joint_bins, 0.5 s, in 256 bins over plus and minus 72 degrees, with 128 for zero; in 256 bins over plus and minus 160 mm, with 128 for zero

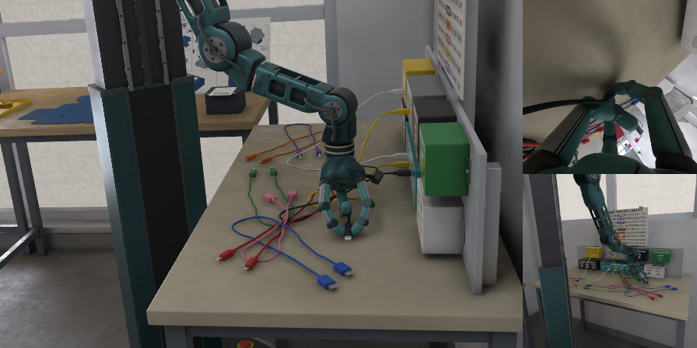R joints -35 17 54 0 -71 65, 464 168 12, 56 -32 -77, 67 -38 64, 24, tips 0 29 106, 13 8 150, -14 8 150. Torso joints 834. Base. Camera 1424 -544 554, -83 46 -33, 51 86 -7

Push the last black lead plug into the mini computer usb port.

133 132 120 129 132 123 16 128 128 128 128 128 128 128 128 128 128 128 128 128
